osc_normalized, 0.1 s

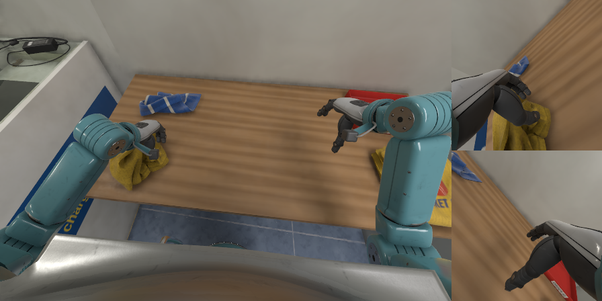R 468 -251 173, 9 1 -100, 99 13 9, 96, tips 15 -12 123, 21 106 124, 4 106 125. L 420 241 93, 0 0 -100, -100 1 0, 41, tips 15 -19 124, 21 -75 125, 4 -75 125. Base. Head 5 58. Camera 130 6 569, 53 5 -85, 9 -100 0

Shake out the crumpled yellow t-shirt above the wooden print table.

[0.000, 0.000, 0.000, 0.000, 0.000, 0.000, -1.00, 0.000, 0.000, 0.000, 0.000, 0.000, 0.000, 0.000, 0.000, 0.000, 0.000, 0.005, -0.001, 0.000, 0.000, 0.000, 0.13, 0.000, 0.000, 0.000, 0.000, 0.000, 0.000, 0.000, 0.000, 0.000, 0.000, 0.000, 0.000, 0.000, 0.000]
